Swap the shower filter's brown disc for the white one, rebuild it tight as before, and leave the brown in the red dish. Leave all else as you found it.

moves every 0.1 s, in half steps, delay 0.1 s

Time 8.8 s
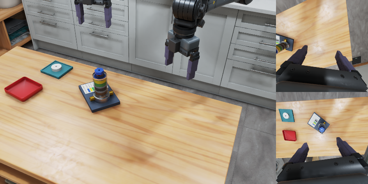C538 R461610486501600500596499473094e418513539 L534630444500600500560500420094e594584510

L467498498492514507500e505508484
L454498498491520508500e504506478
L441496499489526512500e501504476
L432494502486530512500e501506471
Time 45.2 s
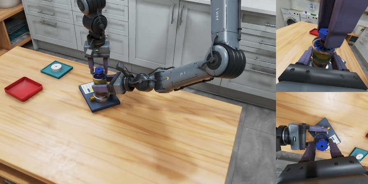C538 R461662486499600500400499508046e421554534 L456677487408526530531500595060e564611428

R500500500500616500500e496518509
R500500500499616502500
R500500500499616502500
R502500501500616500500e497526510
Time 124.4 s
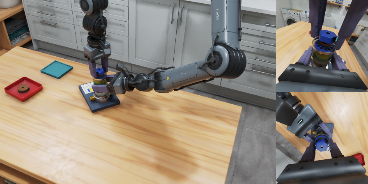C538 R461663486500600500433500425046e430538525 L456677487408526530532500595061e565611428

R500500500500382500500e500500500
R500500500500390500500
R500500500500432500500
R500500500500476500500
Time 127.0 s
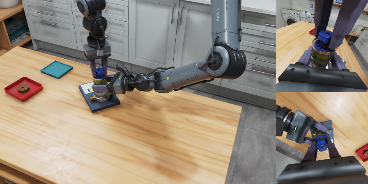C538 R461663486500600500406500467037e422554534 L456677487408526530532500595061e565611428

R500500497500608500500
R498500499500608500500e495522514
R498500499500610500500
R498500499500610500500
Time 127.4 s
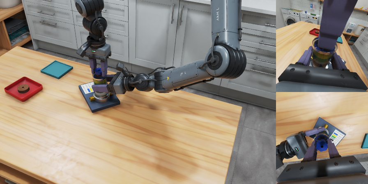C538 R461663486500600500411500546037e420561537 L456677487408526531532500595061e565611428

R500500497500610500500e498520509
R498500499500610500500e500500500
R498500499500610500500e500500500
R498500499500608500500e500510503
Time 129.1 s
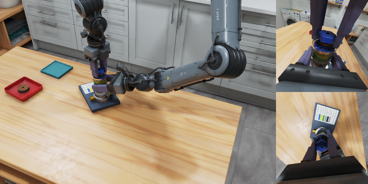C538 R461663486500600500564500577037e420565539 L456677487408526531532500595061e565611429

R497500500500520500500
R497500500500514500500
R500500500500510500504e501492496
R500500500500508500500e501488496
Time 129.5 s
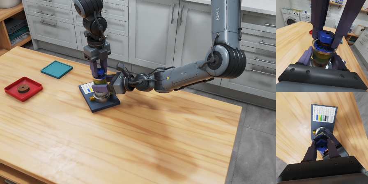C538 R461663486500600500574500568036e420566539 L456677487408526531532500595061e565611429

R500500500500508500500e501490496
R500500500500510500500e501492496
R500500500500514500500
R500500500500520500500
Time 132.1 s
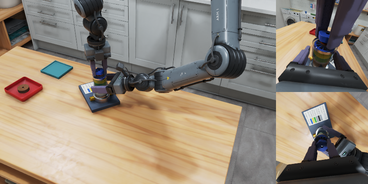C538 R461663486500600500595500532035e420567540 L456677487408526530532500595085e565611429

hold
hold
hold
hold
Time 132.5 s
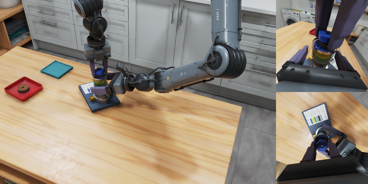C538 R461663486500600500595500532047e420567540 L456677487408526530532500595090e565611429

hold
hold
R500482500e497478498 L516498495
R500458500e494448491 L541498485
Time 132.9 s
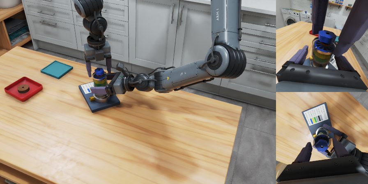C538 R461663486500600500595500533070e420567540 L457677487408526531532500595090e565611429

R500436497e493426492 L561498478
R500422500e495422494 L575496473
R500426500e497426498 L576488474
R502442501e500440500 L578480475
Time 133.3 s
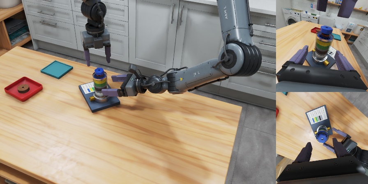C538 R460649486500600500595500533070e419552538 L471676482408526530532500595090e574607425

R498464499e504458498 L563470479
R500490500e500482500 L545470483
L524476491
R500500500
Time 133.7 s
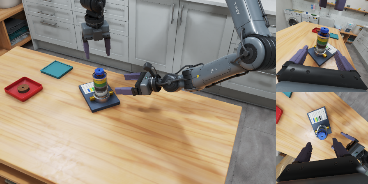C538 R461642486500600500595500533070e419543538 L483670478408526530532500595090e584598421

L500500503
hold
L500500500
hold
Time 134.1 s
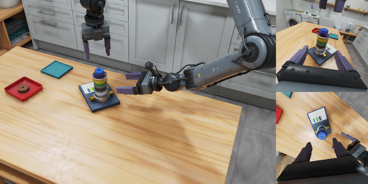C538 R461642486500600500595500533070e419543538 L484669478408526531532500595090e585597420

hold
hold
hold
hold
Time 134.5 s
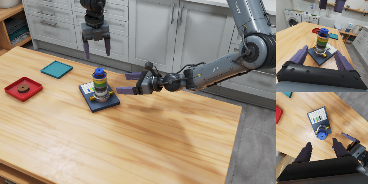C538 R461642486500600500595500533070e419543538 L484669478408526531532500595090e585597420

hold
hold
hold
hold
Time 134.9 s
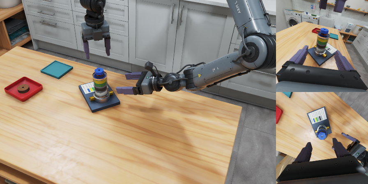C538 R461642486500600500595500533070e419543538 L484669478408526531532500595090e585597420

done
